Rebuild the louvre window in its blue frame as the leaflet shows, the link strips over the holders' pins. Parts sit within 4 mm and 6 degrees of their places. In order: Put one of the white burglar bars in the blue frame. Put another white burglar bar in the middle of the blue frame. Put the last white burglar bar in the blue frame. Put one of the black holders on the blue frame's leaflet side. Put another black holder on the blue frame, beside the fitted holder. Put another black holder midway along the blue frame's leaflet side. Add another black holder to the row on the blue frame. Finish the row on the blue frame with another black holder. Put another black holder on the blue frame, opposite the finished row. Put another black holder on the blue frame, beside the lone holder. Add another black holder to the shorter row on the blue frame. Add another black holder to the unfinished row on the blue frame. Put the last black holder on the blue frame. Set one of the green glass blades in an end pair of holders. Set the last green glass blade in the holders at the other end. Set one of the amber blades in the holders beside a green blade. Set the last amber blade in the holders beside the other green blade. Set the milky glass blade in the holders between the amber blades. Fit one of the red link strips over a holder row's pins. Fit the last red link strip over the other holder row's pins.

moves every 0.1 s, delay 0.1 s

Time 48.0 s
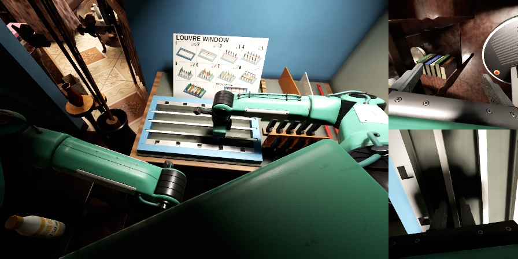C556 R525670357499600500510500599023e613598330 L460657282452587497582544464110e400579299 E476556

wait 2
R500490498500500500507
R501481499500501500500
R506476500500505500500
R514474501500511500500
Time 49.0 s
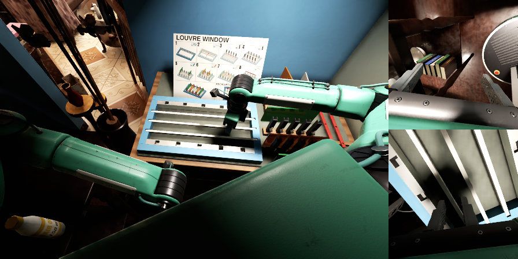C556 R543653359500600501553499585030e628584324 L460657282452587497582544464110e400579299 E476556

R549479507499538500500
R549480507500538500500
R549479507500538500500
R548480506500537500500
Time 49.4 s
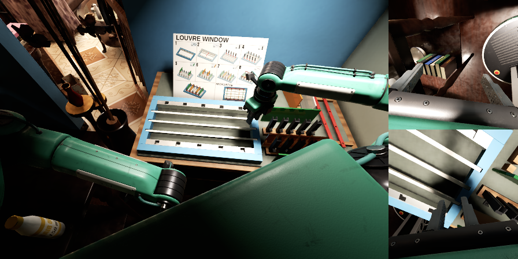C556 R565644363500600501591500541030e640567313 L459657282452587497582544464110e399579299 E476556

R543483506500534499500
R537487505500529499500
R528492504500522500500
R520498502500515500500
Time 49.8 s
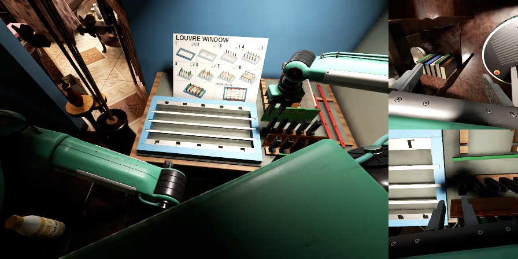C556 R581638366500600501600500497030e646555305 L459657282452587497582544464110e399579299 E476556

R510504500500508500500
R503508499
R500506499
hold
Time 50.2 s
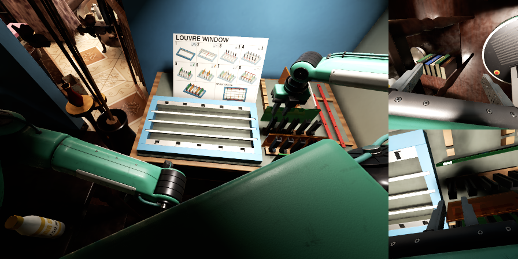C556 R584641366500600501600500490030e646554304 L459657282452587497582544464110e399579299 E476556

hold
R499498498
R499499498
R499505499
